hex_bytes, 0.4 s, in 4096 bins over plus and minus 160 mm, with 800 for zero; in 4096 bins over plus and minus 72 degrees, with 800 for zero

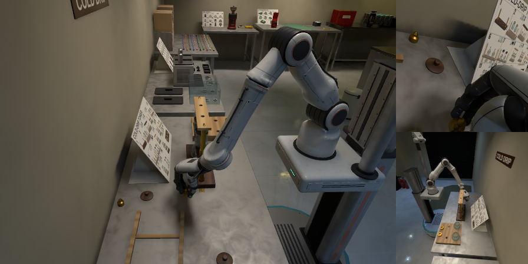R -27 777 771, 0 100 1, -71 -1 70, 17, tips 21 45 176, 34 84 178, 9 84 178, -14 58 81, -31 59 73. Base. Camera 840, 2 53 85, 100 -3 0

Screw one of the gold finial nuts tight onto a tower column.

8EB9514097FD7FD6BDFB58008008008008008008008008008078267F27FA80C7F9800800800
